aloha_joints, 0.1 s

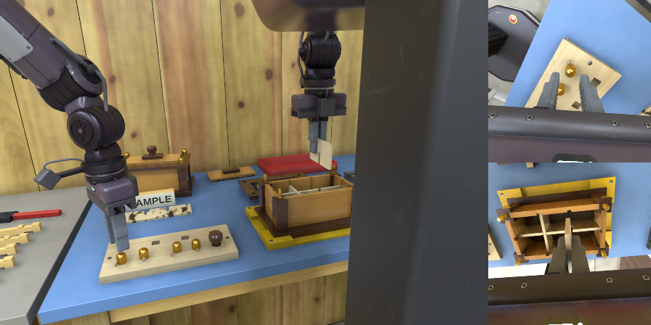R joints 91 19 -115 109 -66 -7 -11, 370 -39 173, 1 0 -100, 17 -99 0, 5. L joints 67 91 -125 120 -36 -24 53, 210 374 64, 0 -1 -100, 80 61 0, 27. Torso joints 935. Base. Camera -297 173 351, 95 -6 -29, -8 -100 -4
[1.167, 1.584, -2.175, 2.092, -0.622, -0.425, 0.932, 0.25, 1.586, 0.327, -1.999, 1.895, -1.156, -0.127, -0.197, 0.05, 0.935, 0.000, 0.000, 0.000]

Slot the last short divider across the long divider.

[1.167, 1.584, -2.175, 2.092, -0.622, -0.426, 0.933, 0.25, 1.531, 0.304, -2.036, 1.834, -1.118, -0.163, -0.235, 0.00, 0.935, 0.000, 0.000, 0.000]
